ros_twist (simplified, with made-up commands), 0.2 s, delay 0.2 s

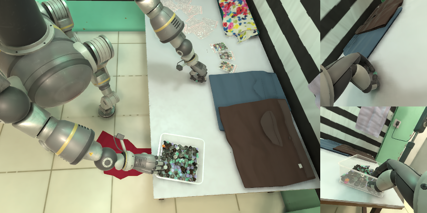R 640 93 355, 15 55 -82, 79 43 43, 0, tips 13 31 104, 18 43 105, 3 44 105, -10 45 103, -23 51 91. L 476 513 303, 0 0 -100, -88 -47 0, 2, tips 14 -28 91, 15 -48 92, 5 -37 63, -9 -34 55, -18 -32 50. Camera 795 -105 1150, -34 39 -86, 69 72 5

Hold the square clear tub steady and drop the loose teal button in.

right_twist: {linear: {x: 0.000, y: 0.000, z: 0.000}, angular: {x: 0.00, y: 0.00, z: 0.00}}
right_gripper: {position: 0.000}
right_thumb: {thumb_x: 0.000, thumb_y: 0.000, thumb_z: 0.000}
right_index: {index_x: 0.000, index_y: 0.000, index_z: 0.000}
right_middle: {middle_x: 0.000, middle_y: 0.000, middle_z: 0.000}
right_ring: {ring_x: 0.000, ring_y: 0.000, ring_z: 0.000}
right_little: {little_x: 0.000, little_y: 0.000, little_z: 0.000}
left_twist: {linear: {x: 0.003, y: 0.000, z: 0.003}, angular: {x: 0.00, y: 0.00, z: 0.00}}
left_gripper: {position: 0.000}
left_thumb: {thumb_x: 0.002, thumb_y: -0.008, thumb_z: -0.004}
left_index: {index_x: 0.002, index_y: 0.006, index_z: -0.004}
left_middle: {middle_x: 0.000, middle_y: 0.000, middle_z: -0.005}
left_ring: {ring_x: 0.000, ring_y: 0.000, ring_z: -0.005}
left_little: {little_x: -0.001, little_y: 0.000, little_z: -0.005}
